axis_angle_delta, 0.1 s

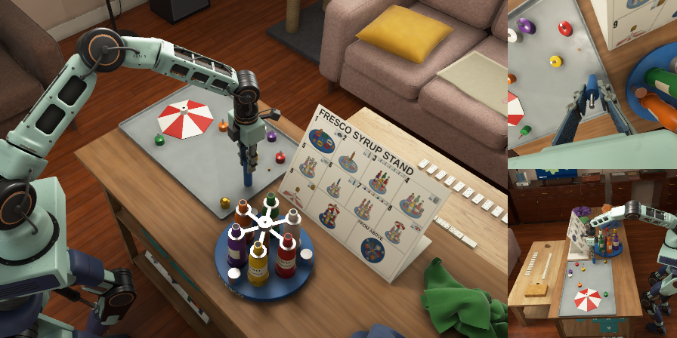R 594 200 112, 0 0 -100, 32 -95 0, 24. Base. Camera 376 -715 1184, 16 63 -76, 97 -26 -1

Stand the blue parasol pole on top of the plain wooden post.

position: -0.1 -0.2 4.0; rotation: -0.36 0.91 -0.19 0.1; gripper: 0.0
